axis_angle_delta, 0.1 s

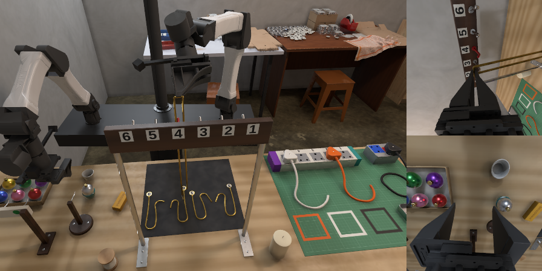R 400 -300 99, -1 0 -100, -1 100 0, 75. L 456 131 438, 94 19 -29, -28 -5 -96, 3. Camera 979 185 734, -78 1 -63, 1 100 1

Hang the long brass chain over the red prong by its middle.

right position: 0.0 0.0 0.0
left position: 0.0 0.0 0.0; rotation: -0.13 -0.99 0.10 0.1; gripper: 0.1
